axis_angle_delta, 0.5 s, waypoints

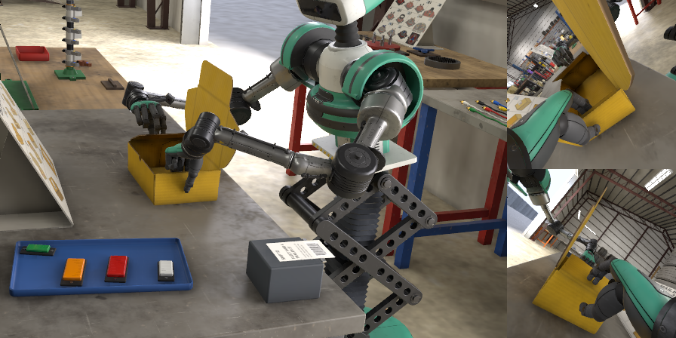R 547 -111 85, -3 72 -69, -2 69 72, 45, tips 15 17 125, 24 77 125, 6 76 125, -10 40 66, -22 39 59. L 537 143 47, 5 -14 -99, -2 99 -15, 6, tips 16 -34 124, 23 -55 125, 6 -55 125, -11 -43 55, -22 -42 51. Base. Camera 1019 1712 688, -36 -87 -34, -93 35 9

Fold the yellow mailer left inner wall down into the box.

right position: 0.1 2.4 -0.7; rotation: -1.00 -0.02 0.00 21.6; gripper: 4.6; thumb: 0.0 0.1 0.0; index: 0.0 0.0 0.0; middle: 0.0 0.1 0.1; ring: 0.0 0.0 0.1; little: 0.0 0.0 0.0
left position: -0.1 0.1 -2.2; rotation: 0.13 0.99 0.02 2.2; gripper: 0.0; thumb: 0.0 -1.2 -0.3; index: 0.0 0.2 -0.1; middle: -0.1 0.3 -0.2; ring: 0.0 0.0 0.2; little: 0.1 0.0 0.0
